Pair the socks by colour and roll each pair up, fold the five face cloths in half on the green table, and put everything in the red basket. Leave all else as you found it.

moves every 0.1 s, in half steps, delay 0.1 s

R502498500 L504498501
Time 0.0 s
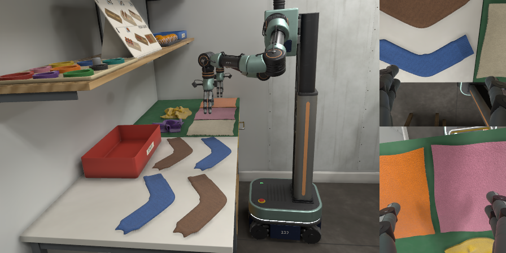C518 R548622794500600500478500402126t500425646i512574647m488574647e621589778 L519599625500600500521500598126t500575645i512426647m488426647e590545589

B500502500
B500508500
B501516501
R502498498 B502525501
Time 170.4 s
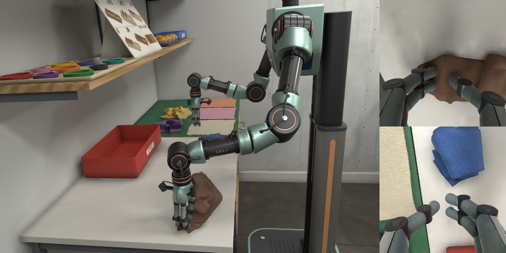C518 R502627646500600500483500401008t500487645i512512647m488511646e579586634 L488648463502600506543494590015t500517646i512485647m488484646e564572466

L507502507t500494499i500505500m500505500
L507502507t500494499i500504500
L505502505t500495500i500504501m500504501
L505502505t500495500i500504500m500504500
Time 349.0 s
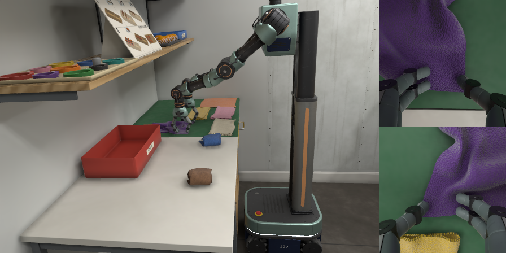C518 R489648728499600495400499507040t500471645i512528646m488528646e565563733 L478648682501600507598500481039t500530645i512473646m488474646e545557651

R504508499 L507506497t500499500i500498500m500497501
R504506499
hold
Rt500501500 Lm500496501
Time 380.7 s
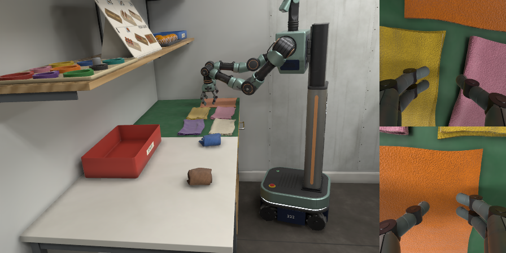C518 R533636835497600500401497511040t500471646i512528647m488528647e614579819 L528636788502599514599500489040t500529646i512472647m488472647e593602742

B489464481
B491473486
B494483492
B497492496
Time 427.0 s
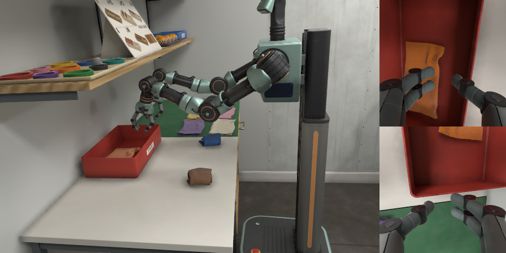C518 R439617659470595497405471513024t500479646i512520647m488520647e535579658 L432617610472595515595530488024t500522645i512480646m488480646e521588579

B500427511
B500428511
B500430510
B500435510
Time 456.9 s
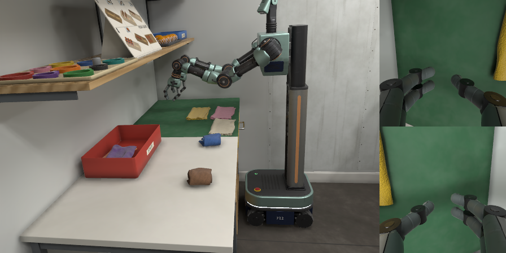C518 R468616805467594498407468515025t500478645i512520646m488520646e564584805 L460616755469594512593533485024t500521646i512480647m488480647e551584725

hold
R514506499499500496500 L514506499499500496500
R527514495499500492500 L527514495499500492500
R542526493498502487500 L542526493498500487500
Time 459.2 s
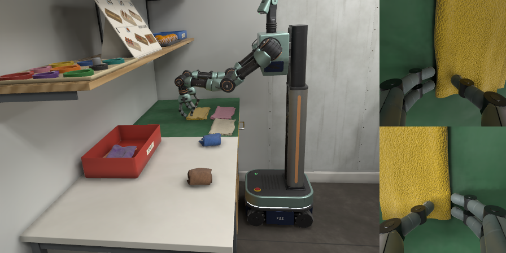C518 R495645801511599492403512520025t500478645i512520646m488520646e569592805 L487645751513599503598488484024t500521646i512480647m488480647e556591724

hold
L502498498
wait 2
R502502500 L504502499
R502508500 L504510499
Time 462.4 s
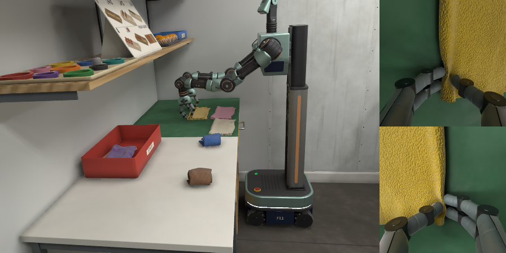C518 R495649801510599492403512520001t500492641i512509644m488511645e569592805 L487648751512599503598488484009t500520645i512496647m488492647e555591724

Rt500517491i500485494 L506506499m500505500
Rt500517491m500483493 Lm500506499
Lt500494499i500506498m500505498
Lt500484494i500513493m500512493
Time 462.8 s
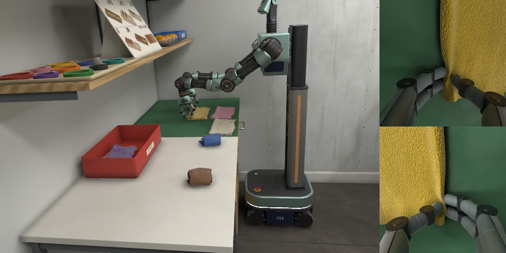C518 R495648801510599492403512520001t500493642i512509645m488511645e569592805 L487648751512599503598488484007t500521645i512497647m488496647e555590724

Rt500518490 Lt500475489i500520489m500517490
R504504499i500484493 Lt500475488i500521488m500518490
L505506497
R505506497 L505508497m500516491
hold
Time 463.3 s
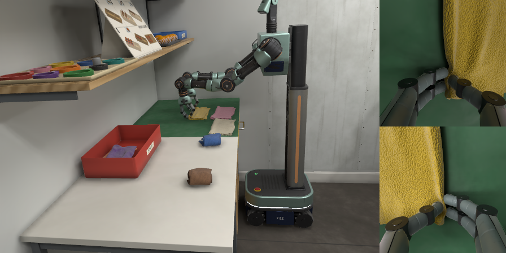C518 R495648801510599492403512520000t500492642i512509645m488511645e569592805 L487649751512599503598488484000t500516644i512500646m488500645e555591724

hold
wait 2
R504502499 L505502497500500500500
R504496499 L505496497
R504484499502498502500 L505484497500500502500
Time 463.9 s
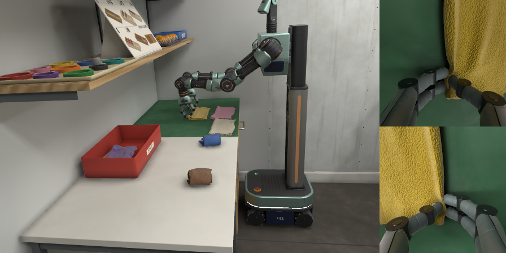C518 R495648801510599492403512520000t500492642i512509645m488511645e569592805 L487648751512599503598488484000t500516644i512501645m488500645e555591724

R502470498501498504500m500483492 L502470498501500504500m500516491
R502458500501500504500 L502458498501500506500
R500454500501500504500m500483492 L502454498501502506500
R500462500501500504500 L502462500
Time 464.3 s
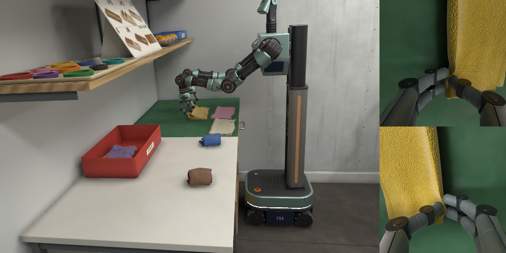C518 R495643801508599493402509519000t500492642i512509645m488510645e570593804 L487643751510599504598491485000t500516644i512501645m488500645e557592724

R500472502499500504500 L500472500500500502500
R502484500 L500484500
hold
hold
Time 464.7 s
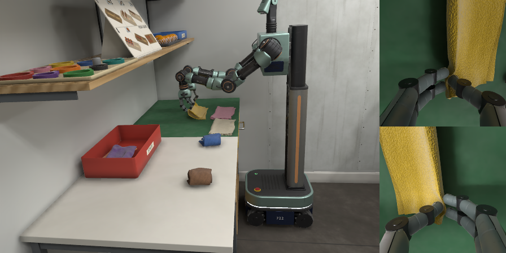C518 R495637801506600493402507519000t500492642i512509645m488510645e570593803 L487637751508600504598493484000t500516644i512501645m488500645e557592725

L502498498
hold
hold
R500500500
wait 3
R500488502501500504500 L498488500501500504500
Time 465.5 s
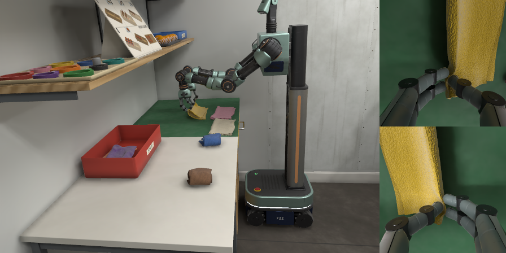C518 R494637801506600493402507519000t500492642i512509645m488510645e570592803 L487637751508600504598493484000t500516644i512501645m488500645e557592725

R493478503503500509500 L494478501503500509500
R483460503503500515500 L485460503503500515500
R475446504502498521500 L475446504504500521500
R469440505502498525500 L467440502506502525500
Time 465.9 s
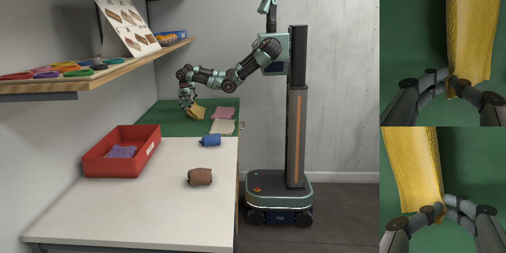C518 R492633801500600494402501519000t500492642i512509645m488510645e570593802 L484633752502600506599499484000t500516644i512501645m488500645e558592725

R465444504503498527500 L465444504505502527500
R460448505505498529500m500483492 L460448505505500527500
R458452507505498529500i500484492 L459452505505500529500
R456456506503498529500 L456454506507500530500
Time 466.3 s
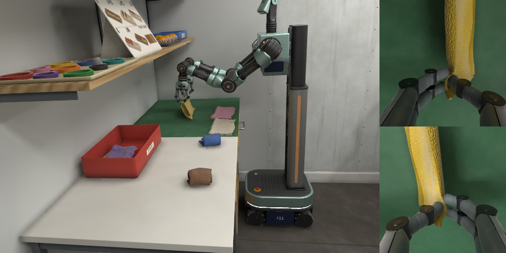C518 R484622802481598496403481517000t500493642i512509645m488510645e570592801 L476621753483598510597518484000t500516644i512501645m488500645e558592726

R454456508505498529500 L454456508507502530500
R452456508505498529500 L450456505507502530500
R450456507503500529500 L452458506505500529500
R452458508503500531500 L452458506505500529500
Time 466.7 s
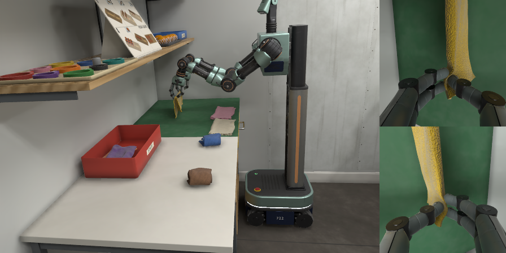C518 R475614804463593499408464515000t500493642i512509645m488510646e569591801 L467613754466593514592536484000t500516644i512501645m488499645e557591727

R454458508505498531500 L454456508507500532500
R456460506505498531500 L456458506507500532500
R454456506505498531500t500517491 L456458506507502530500
R454458508505498529500 L454458506507502530500
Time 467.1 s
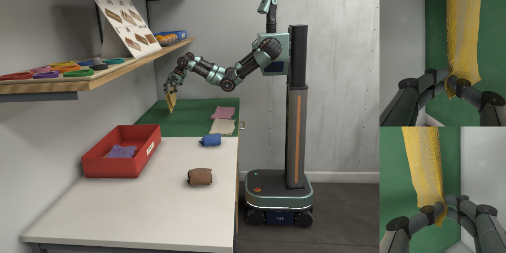C518 R462604806442581501420442513000t500494641i512509645m488511646e568590801 L454603756444581518580558487000t500515644i512501646m488499645e557590727

R452458508505498531500 L452458506507500532500
R452458508505500531500m500482491 L450460505505500531500
R454460508503500529500 L452460506505500529500
R460464507504498525500 L460464505506500525500
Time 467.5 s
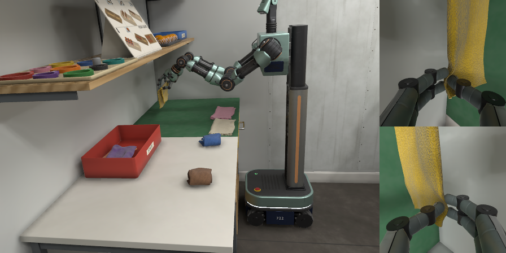C518 R451595807426567503434426510000t500494641i512509646m488511646e567589802 L443595758428566522566575489000t500515644i512501646m488499645e555589726

R471472505502498521500m500481491 L469472503504500521500
R479480502501500514500 L479480502503502515500
R489486502501500508500 L489486502503502509500
hold
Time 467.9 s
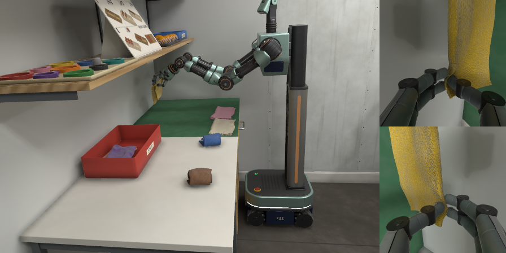C518 R444589808417556503445417509000t500494641i512510646m488511646e566587803 L436589759420555523555583491000t500515644i512501646m488499645e554588725

R502496500
hold
R502498498
R502498498502500502500 L502498498
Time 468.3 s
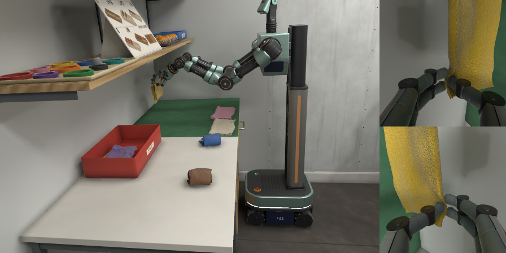C518 R443588809416554503447416508000t500494641i512510646m488511646e566587804 L435588759419553524553585491000t500515644i512501646m488499645e553588724

hold
R504498501500500500500
hold
hold
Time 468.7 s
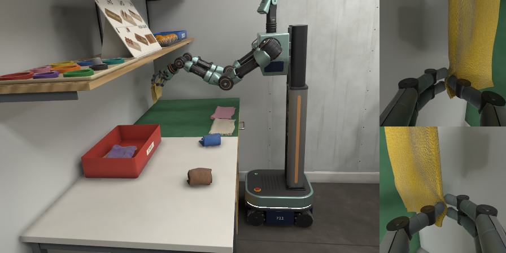C518 R443588808415553504447415508000t500494641i512510646m488511646e566587803 L435588759419553525553585491000t500515644i512501646m488499645e553588724

hold
hold
hold
hold
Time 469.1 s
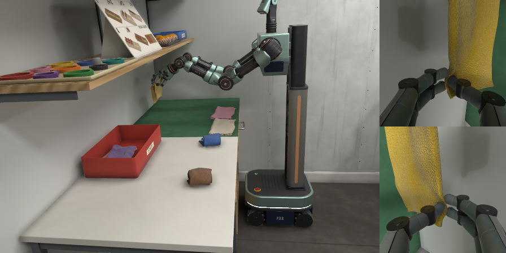C518 R443588809416553504447416508000t500494641i512510646m488511646e566587803 L435588759419553524553585491000t500515644i512501646m488499645e553588724

hold
hold
B500501500
B500506500
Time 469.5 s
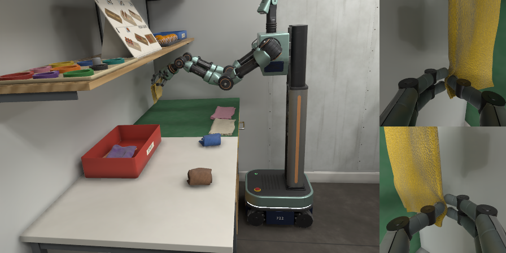C518 R443588809416553504447416508000t500494641i512510646m488511646e566587803 L435588759419553524553585491000t500515644i512501646m488499645e553588724

B501514500
B502524500
B503532500
B504541500
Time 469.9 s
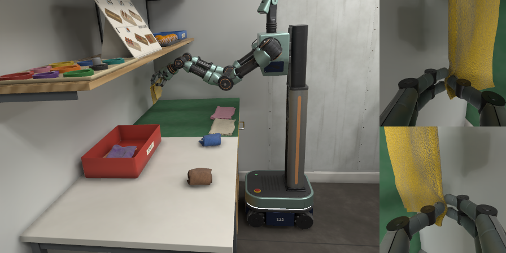C518 R442588806416553503447416509000t500494641i512510646m488511646e565587798 L434588756419553524552585491000t500515644i512501646m488499645e552588719

B504548499
B505555499
R503496496 B505561500
B506566500
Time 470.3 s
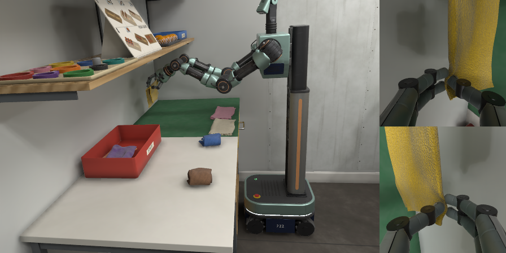C518 R437588788416554504447416508000t500494641i512510646m488511646e560587780 L429588739419553524553585491000t500515644i512501646m488499645e547588701

B506568500
B506570500
B506573499
B506571499
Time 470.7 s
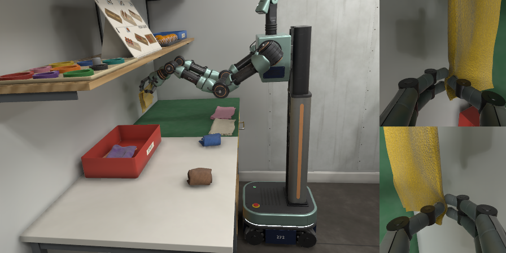C518 R430588757416554504447416508000t500494641i512510646m488511646e553587752 L422588707419553525553585491000t500515644i512501646m488499645e540588673

B506569500
B506569500
B506564499
B505560499
